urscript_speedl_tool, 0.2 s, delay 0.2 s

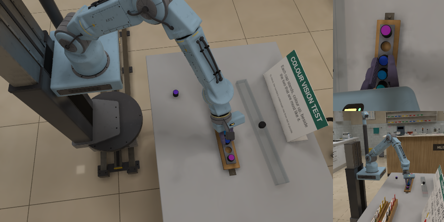R 194 797 256, 22 80 -56, -93 0 -37, 21. Base. Camera 837, -1 91 42, 100 2 0

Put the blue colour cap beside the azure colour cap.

speedl(in_tool([0.000, 0.000, 0.000, 0.01, 0.01, 0.00]), a=5)
rq_move(140)
set_base([0.000, 0.000, 0.00])
